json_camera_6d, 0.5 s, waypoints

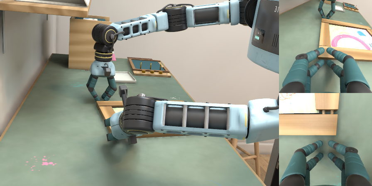R -136 14 1132, -10 95 31, -95 1 -32, 12, tips 19 -14 131, 19 14 131, -19 14 131, -19 -14 131. L -49 97 855, -23 23 95, 96 -14 26, 4, tips 19 10 131, 19 -10 131, -19 -11 132, -19 10 131. Base. Camera 396, 10 -95 -31
{"right": {"position": [-0.136, 0.014, 1.132], "rotation": [0.303, 0.322, -0.897, -0.948, 0.007, -0.318], "gripper": 0.012, "thumb": [0.019, -0.014, 0.131], "index": [0.019, 0.014, 0.131], "middle": [-0.019, 0.014, 0.131], "ring": [-0.019, -0.014, 0.131]}, "left": {"position": [-0.049, 0.097, 0.855], "rotation": [-0.192, -0.963, 0.189, 0.955, -0.139, 0.262], "gripper": 0.004, "thumb": [0.019, 0.010, 0.131], "index": [0.019, -0.010, 0.131], "middle": [-0.019, -0.011, 0.132], "ring": [-0.019, 0.010, 0.131]}, "base": [0.000, 0.000, 0.000]}

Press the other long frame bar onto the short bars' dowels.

{"right": {"position": [-0.140, 0.014, 1.129], "rotation": [0.303, 0.324, -0.896, -0.947, -0.001, -0.320], "gripper": 0.012, "thumb": [0.019, -0.014, 0.131], "index": [0.019, 0.014, 0.132], "middle": [-0.019, 0.014, 0.132], "ring": [-0.019, -0.014, 0.131]}, "left": {"position": [-0.054, 0.103, 0.862], "rotation": [-0.193, -0.962, 0.194, 0.953, -0.137, 0.270], "gripper": 0.004, "thumb": [0.019, 0.010, 0.131], "index": [0.019, -0.010, 0.131], "middle": [-0.019, -0.011, 0.132], "ring": [-0.019, 0.010, 0.131]}, "base": [0.000, 0.000, 0.000]}
